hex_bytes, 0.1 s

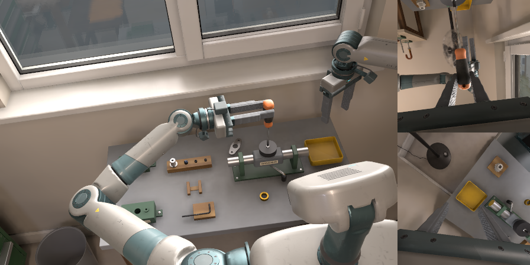R 332 969 907, 1 100 0, -82 0 -57, 80. L 106 848 830, 99 5 16, -16 2 99, 32. Base. Camera 1151, -9 74 66, 99 11 0

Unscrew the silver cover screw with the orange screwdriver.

80080080080080080060F8008008008028077F4C6D800800800
